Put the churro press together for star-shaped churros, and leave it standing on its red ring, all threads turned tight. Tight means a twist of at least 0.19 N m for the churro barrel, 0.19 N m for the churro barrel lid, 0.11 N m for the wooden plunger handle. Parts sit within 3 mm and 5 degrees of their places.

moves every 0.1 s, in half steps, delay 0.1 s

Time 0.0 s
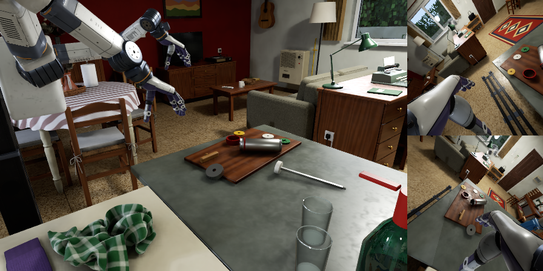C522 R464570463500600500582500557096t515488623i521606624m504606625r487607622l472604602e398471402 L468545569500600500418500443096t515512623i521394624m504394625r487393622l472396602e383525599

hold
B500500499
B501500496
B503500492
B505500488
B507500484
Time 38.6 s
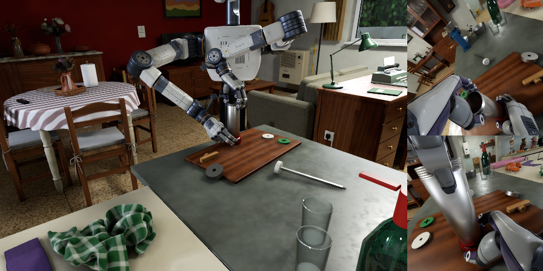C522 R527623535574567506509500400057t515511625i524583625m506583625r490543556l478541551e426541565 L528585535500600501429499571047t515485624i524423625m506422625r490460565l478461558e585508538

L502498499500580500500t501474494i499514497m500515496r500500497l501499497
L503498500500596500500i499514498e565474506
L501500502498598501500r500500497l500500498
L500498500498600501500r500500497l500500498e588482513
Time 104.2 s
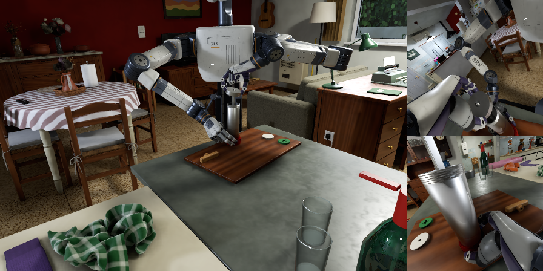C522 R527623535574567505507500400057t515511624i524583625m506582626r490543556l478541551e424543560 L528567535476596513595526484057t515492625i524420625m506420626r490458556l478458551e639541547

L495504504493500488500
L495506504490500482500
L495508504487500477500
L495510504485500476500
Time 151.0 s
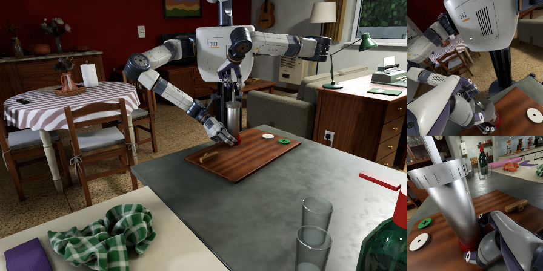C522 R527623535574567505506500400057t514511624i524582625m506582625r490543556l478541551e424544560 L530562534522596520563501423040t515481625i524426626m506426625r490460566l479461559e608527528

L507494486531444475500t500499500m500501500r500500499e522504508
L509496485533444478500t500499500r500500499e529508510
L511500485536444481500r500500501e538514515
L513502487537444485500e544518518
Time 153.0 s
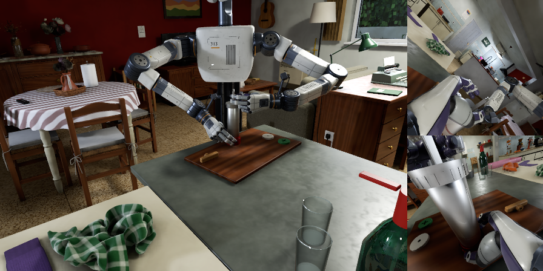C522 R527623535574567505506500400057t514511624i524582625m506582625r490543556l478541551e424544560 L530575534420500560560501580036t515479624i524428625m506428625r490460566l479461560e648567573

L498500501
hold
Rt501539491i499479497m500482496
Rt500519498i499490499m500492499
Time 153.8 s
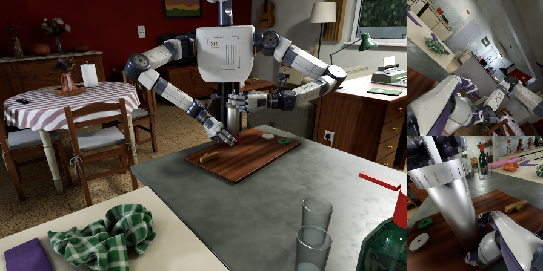C522 R527624535574567505506500400061t514508624i524584625m506584626r490543556l478541551e424544560 L529575535420500560560501580036t515479624i524428625m506428625r490460566l479461560e648567573

Rt500491499i500510500r500498506l501498505
Rt501496500i500503500m500505500r500500505l500499504
Rt501502500i500497500m500498499r500499503l501498503
Rm500497500r500500502l500499504
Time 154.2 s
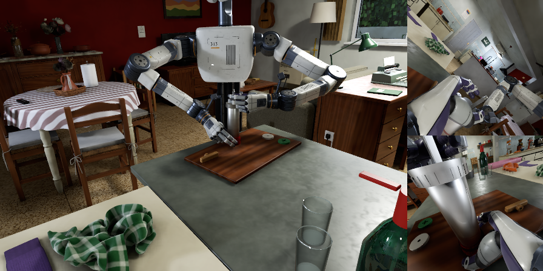C522 R527624535574567504506500400080t515499624i524594625m506594626r490541561l478540555e424544560 L529575535420500560560501580036t515479624i524428625m506428625r490460566l479461560e648567573

Rt500502500
R494494499r500500502
R487486500r500500502l501500502
R476478499
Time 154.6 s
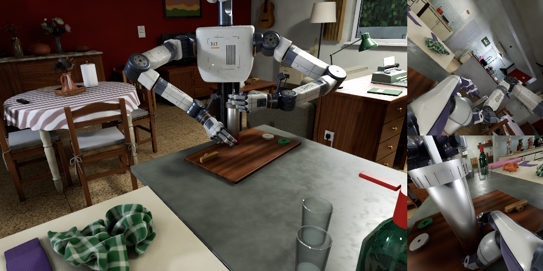C522 R526623535574567504506500400075t515501624i524591625m506592626r490541563l478539558e423543560 L529575535420500560560501580036t515479624i524428625m506428625r490460566l479461560e648567573

R469474500r500500502
R470476499
R479482499
R489488499r500500501
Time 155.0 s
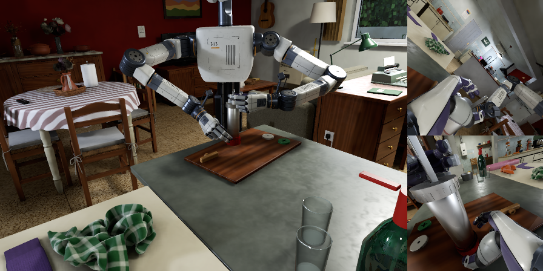C522 R521618535574567504506500400075t515502624i524591625m506592626r490541565l479538560e418538563 L529575535420500560560501580036t515479624i524428625m506428625r490460566l479461560e648567573

hold
hold
hold
R498498491498488504500t500493500i500508500m500508500
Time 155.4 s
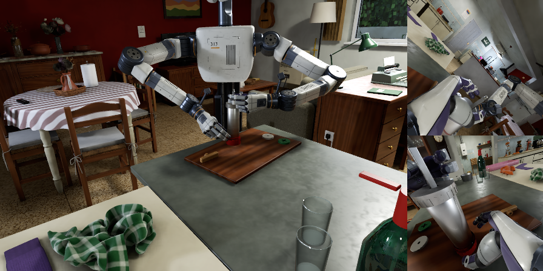C522 R519617535574567504506500400075t515502624i524591625m506592626r490541566l479539560e417537564 L529575535420500560560501580036t515479624i524428625m506428625r490460566l479461560e648567573

R494494484498474510500t500486499i500512500m500515500
R493490472497458515500
R489486465495444519500i500507499
R487482459492436522500
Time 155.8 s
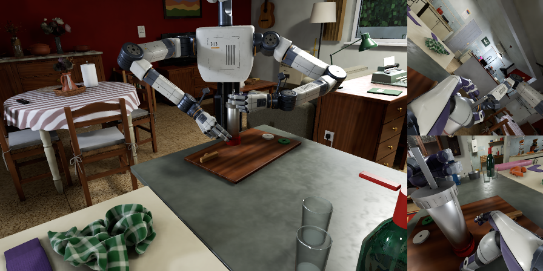C522 R518616532568571516523499403096t515489623i524603625m506604626r490541566l479539560e417531563 L529575535420500560560501580036t515479624i524428625m506428625r490460566l479461560e648567573

R486480457488436523500e500508500 Le500498500
R484480456487436521500e501534502
R480482457485438520500e511536494 Le500500500
R481480458481436515500e526524481
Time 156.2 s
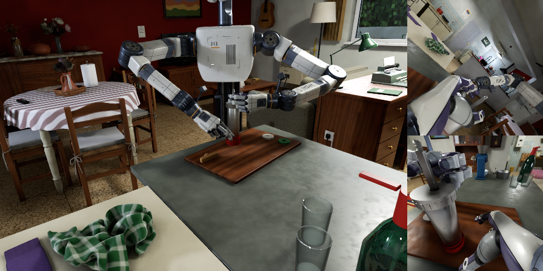C522 R514612523539584537569499428096t515488623i524604625m506606626r490541566l479539560e419534562 L529575535420500560560501580036t515479624i524428625m506428625r490460566l479461560e648567573

R485480460480436514500e535518476
R486476457479436512500e545510470
R483482460478436511500e550504469
R483484460477434506500e554506468
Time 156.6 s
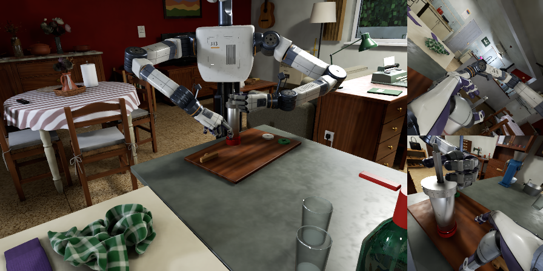C522 R509608514513592536594499467096t515488623i524604625m506606626r490541566l479539560e428536556 L529575535420500560560501580036t515479624i524428625m506428625r490460566l479461560e648567573

R483486460477434503500e554504474
R482490463477436501500e554504474
R484494464476436499500e553504477
R482498466475436495500e552508478
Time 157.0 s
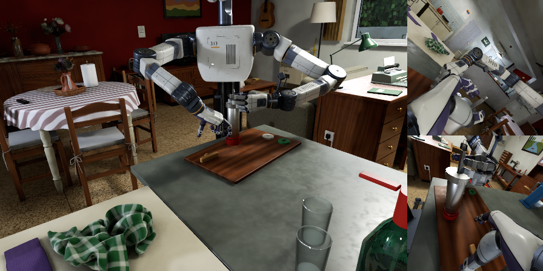C522 R505605505498598522599499514096t515488623i524604625m506606626r490541566l479539560e439537551 L529575535420500560560501580036t515479624i524428625m506428625r490460566l479461560e648568573

R482502466475436492500e551510484
R481514471480438491500e554514484
R485522476482446491500
R492530484488466495500
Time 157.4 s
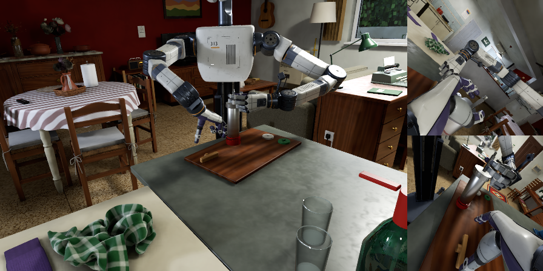C522 R501607498498600504583499556096t515488623i524604625m506606626r490541566l479539560e450540548 L529575535420500560560501580036t515479624i524428625m506428625r490460566l479461560e648568573

R496530493496486498500
R499522498
hold
R500500500498500501500
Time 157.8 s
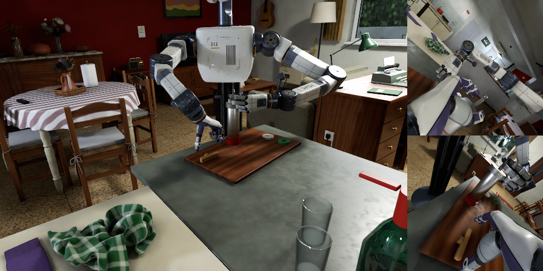C522 R500612496500600501576499565096t515488623i524604625m506606626r490541566l479539560e453543547 L529575535420500560560501580036t515479624i524428625m506428625r490460566l479461560e648567573

hold
hold
R500514500 L501500502t500495500i500505500m500505500
R500528500499500498500 L503500503502500499500
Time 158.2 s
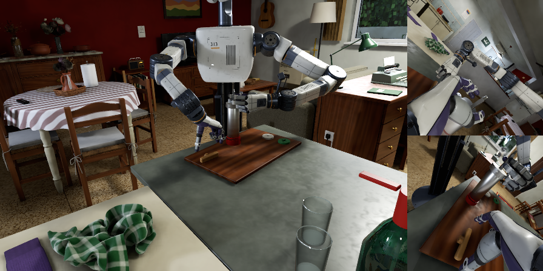C522 R500612496500600500576500565096t515488623i524604625m506606626r490541566l479539560e453543547 L529575535420500560560501580036t515479624i524428625m506428625r490460566l479461560e648567573

R502542499 Lt500495500i500506500m500505500e499502506
R499544498 Lt500496500i500506500m500505500
R500540500 Lt500496500i500506500m500505500
R500530500 Lt500496500i500506500m500505500
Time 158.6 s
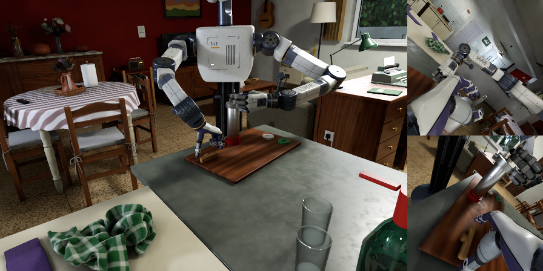C522 R500619496500600500576500565096t515488623i524604625m506606626r490541566l479539560e456547548 L529575535420500560560500580024t515473624i524434626m506434625r490460566l479461560e648568573

R500518500 Lt499496500i500506500m500505500
R500512500 Lt499496500i500506500m500505500
Lt500496500i500506500m500505500
R500502500 Lt500495500i500506500m500505500
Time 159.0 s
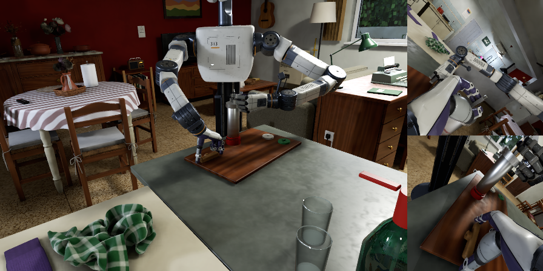C522 R500624496500600500576500565096t515488623i524604625m506606626r490541566l479539560e458551548 L529575535420500560560500580011t515468624i524442626m506441626r490460566l479461560e648568573

Lt500495500i500501499m500505500
Rt500505501i499500500m500495499 Lt500500499m500506500
Lt500494498i499506498m500503498
Rt500507501m500495500 Lt501485494i498511497m499507495r500500498l500499498
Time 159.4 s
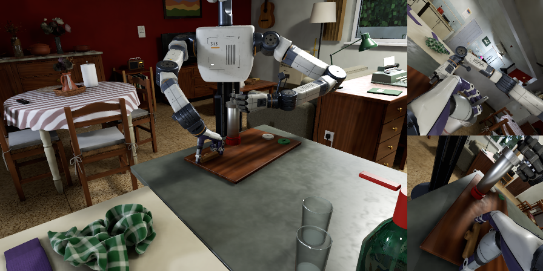C522 R500624496500600500576500565096t515489623i524604625m506605625r490541566l479539560e458551548 L529575535420500560560500580007t515466625i524444626m506444627r490460566l479461560e648568573

Rt500507500m500494500 Lt503475491i497514496m499510494r500500497l501500497
Rt500506500i501500500m500494500 Lt503473489i496514495m499511494l501500497
Rt500506500m500495500 Lr500500497l501500497
Rt500509502i500495502 Lt503475490i496514494r500500497
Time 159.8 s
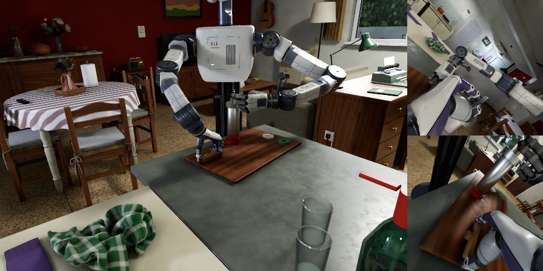C522 R500624496500600500576500565090t515496624i524604625m506599625r490541566l479539560e458551548 L529575535420500560560500580003t515464624i524446626m506445625r490460563l479461557e648568573

Rt500526501i499487503m500488500r500500498l500501498 Li497515493l500500498
Rt502543497i499479504m500479499r500500497l500500497 Lt503476490r500500497l500500498
Rt502547495i499479504m500476499l501500497
Rt503547494i499479503m500475498r499500497l501500497 Li495514494r500499497l500499498
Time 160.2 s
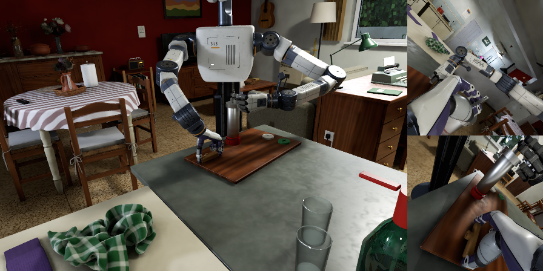C522 R500624496500600500576500565085t515499625i524600626m506598625r491541564l479539558e458550548 L529575535420500560560500580003t515464624i526446626m506446625r490460560l479461554e648568573

Ri498478503r499500497
Ri497489501m501468497l500500497
Rt501540493i497498500m502464496r500500497l500500498 Lr499499499l500499499
hold
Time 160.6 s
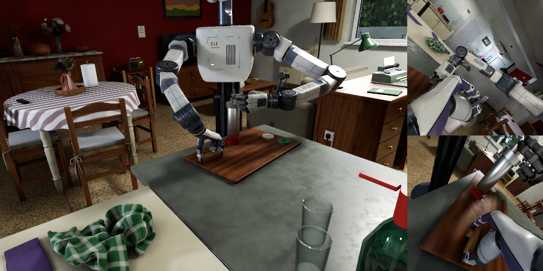C522 R500624496500600500576500565073t517506625i525585629m504603625r490540561l479539555e458550548 L529575535420500560560500580003t515464624i524446626m506445625r490459558l479460552e648568573

Rt500521499i499500500m502481500r500500499
Rt499500500i500499500m501500500r500500501l500500501 Li496515493r500499499l500499499
Rt499498500i500501500m500502500
Rt500496500i500503500m500503500
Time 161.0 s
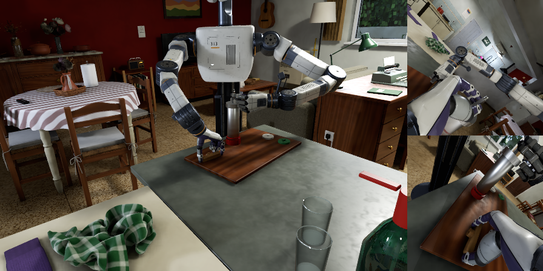C522 R500624496500600500576500565076t517504625i525585629m503605625r490540560l479539554e458551548 L529575535420500560560500580003t515464624i523446626m506445625r490458557l478458551e648568573

Rt500486498i500509499m501502500r500500502l501500502
Rt499483497i499515497m502501501r500500503
Rt499488498i499514497m503500501r500501503l500500502
Ri499510497r500501503l500500502
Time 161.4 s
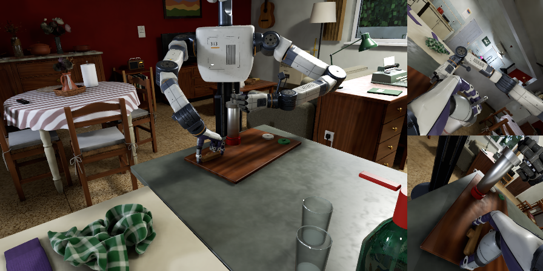C522 R500624496500600500576500565093t516492624i525594628m504607625r490540562l479539556e458551548 L529575535420500560560500580003t515464624i522446626m506445625r490458556l478458551e648568573

Ri500505498r500500502
Ri500504498r500500502l500500502
hold
Ri500505498r500500501l500500502
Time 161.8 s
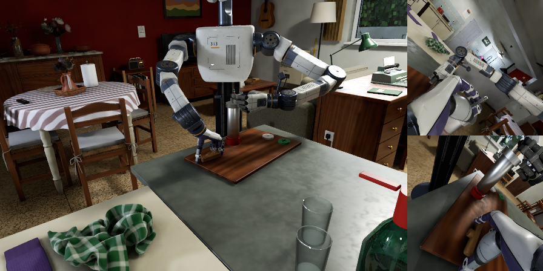C522 R500624496500600500576500565096t516487623i524601626m506607626r490541565l479539558e458551548 L529575535420500560560500580003t515464624i522446626m506445625r490458556l478458551e648568573

Rt499500500
hold
hold
R500488500
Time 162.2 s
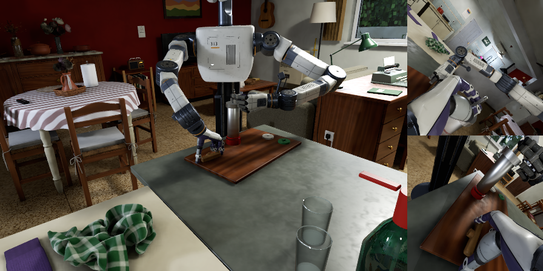C522 R500624496500600500576500565096t515487623i523601626m506607626r490541566l478539560e458551548 L529575535420500560560500580003t515464624i522446626m506445625r490458556l478458551e648568573

R500472500
R500456500
R501448502e476466496
R501454502e482468494
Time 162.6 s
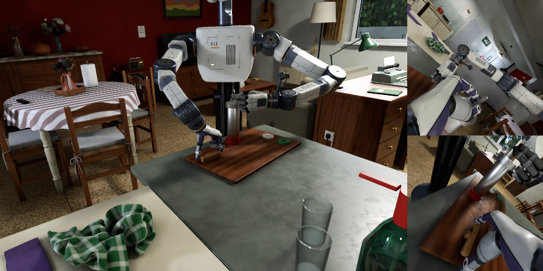C522 R500619496500600500576500565096t515487623i523601626m506607626r490541566l478539560e455548548 L529575535420500560560500580003t515464624i522446626m506445625r490458556l478458551e648568573

R500468500
R500484500
Lt502476490i499516493m499510495r500499499
hold
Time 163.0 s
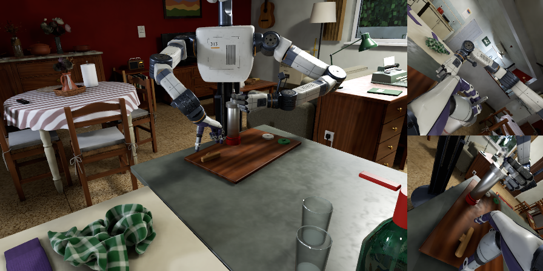C522 R501612496500600500576500565096t515487623i523601626m506607626r490541566l478539560e452543547 L529575535420500560560500580003t515464624i522446626m506445625r490458556l478458551e648568573

hold
R501502502500502500500 Li494513494
R505508503498510501500
R509516505498518501500
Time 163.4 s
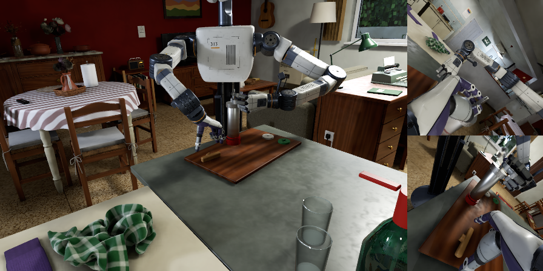C522 R501612496500600500576500564096t515487623i523601626m506607626r490541566l478539560e452543548 L529575535420500560560500580003t515465624i527447625m505446625r490457556l478458551e648568573

R508532504497514500500 L500500500
R503544500497506500500
R502544499 Li496515493m500509495
R502538499500502500500
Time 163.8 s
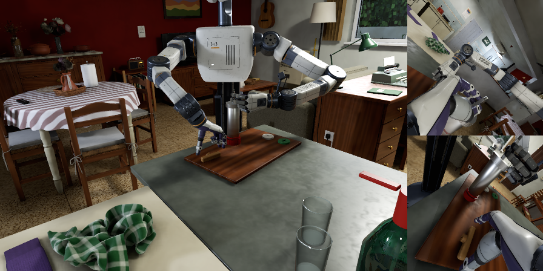C522 R502618497500600498582501557096t515487623i523601626m506607626r490541566l478539560e450546549 L529575535420500560560500580003t514464624i524446626m505446625r490457556l478458551e648568573

R502526499
R500516500
R500508500
Ri500505498
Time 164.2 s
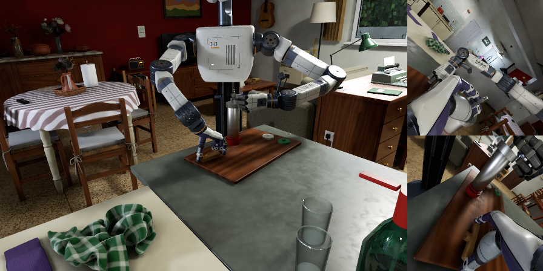C522 R502624496500600498582501557096t515487623i523602626m506607626r490541566l478539560e452550549 L529575535420500560560500580003t514464624i522446625m505446625r490457556l478458551e648568573

hold
Rt500505502i500498500m500495500
hold
Rt501500500i501500500
Rt500499500i501504499m500496500
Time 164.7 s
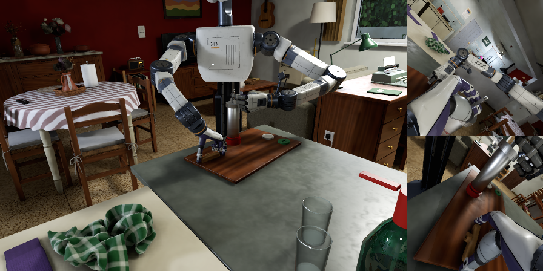C522 R502625496500600498582501557096t515489623i523599626m506603626r490541566l478539560e452550549 L529575535420500560560500580003t514464624i522446625m505446625r490457556l478458551e648568573

Rm500496500
Rm500496500
Rm500496499
Ri500501500m500496500
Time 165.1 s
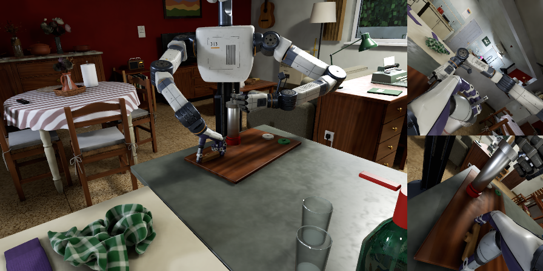C522 R502625496500600498582501557096t515488623i524603625m506598626r490541566l478539560e452550549 L529575535420500560560500580003t514464624i522446625m505446625r490457556l478458551e648568573

Rm500495500
Rm500495500
Rm500499500
Rt500521504i499494502m500494500r500500499l501500499
Rt501539504i499485503m500486499r500500497l501500497
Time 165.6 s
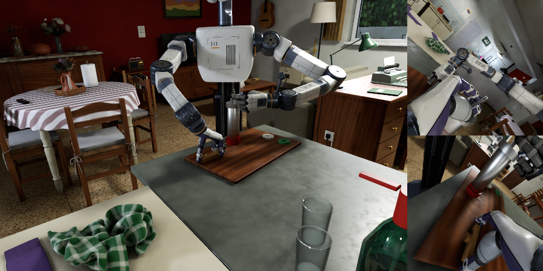C522 R502625496500600498582501557093t515489623i524601626m506594625r490541565l479539560e452550549 L529575535420500560560500580003t514464624i522446625m505446625r490457556l478458551e648568573

Rt502551500i499479503m500478497
Rm500476497r500500497l501500497 Lt502477491i498516493m500509496
Ri499481502m500476496r500500497l501500497
hold
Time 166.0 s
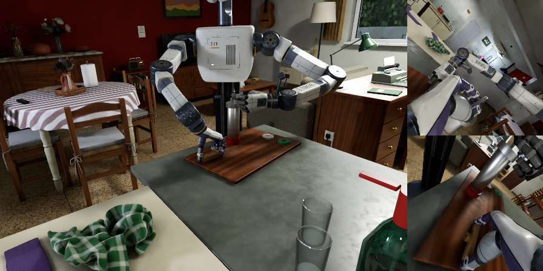C522 R502624496500600498582501557087t515494624i524597627m506594625r490541562l479539556e452550549 L529575535420500560560500580003t514464624i524447625m505446625r490457556l478458551e648568573

Rr500500497l500500498
Rr500500497l500500498 Li495514494m500508496
R498504501i497480503m501484498l500500498
R498490507497498500500t504545498i495476503m502500501r500501498l500501498
